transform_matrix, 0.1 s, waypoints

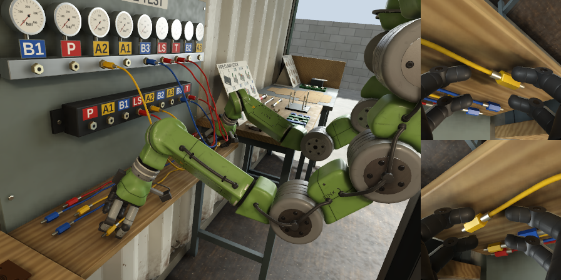R 596 -312 8, 41 -26 -87, 53 85 0, 30, tips 18 -24 130, 18 23 130, -18 23 130, -18 -23 130. L 586 299 10, 38 30 -87, -61 79 0, 41, tips 19 28 131, 18 -28 131, -18 -29 131, -18 29 131. Base. Camera 176 708 452, 37 -86 -36, -90 -43 10
right matrix: -0.742 0.530 0.411 0.596 0.463 0.848 -0.258 -0.312 -0.485 -0.001 -0.874 0.008; gripper: 0.030; thumb: 0.018 -0.024 0.130; index: 0.018 0.023 0.130; middle: -0.018 0.023 0.130; ring: -0.018 -0.023 0.130
left matrix: -0.690 -0.613 0.384 0.586 -0.533 0.790 0.303 0.299 -0.489 0.005 -0.872 0.010; gripper: 0.041; thumb: 0.019 0.028 0.131; index: 0.018 -0.028 0.131; middle: -0.018 -0.029 0.131; ring: -0.018 0.029 0.131
base: 0.000 0.000 0.000

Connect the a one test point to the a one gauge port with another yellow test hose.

right matrix: -0.742 0.530 0.410 0.595 0.463 0.848 -0.258 -0.312 -0.485 -0.001 -0.875 0.006; gripper: 0.031; thumb: 0.018 -0.023 0.130; index: 0.018 0.023 0.129; middle: -0.018 0.023 0.129; ring: -0.018 -0.024 0.129
left matrix: -0.691 -0.612 0.383 0.586 -0.532 0.791 0.303 0.300 -0.488 0.005 -0.873 0.007; thumb: 0.019 0.029 0.131; ring: -0.018 0.029 0.130
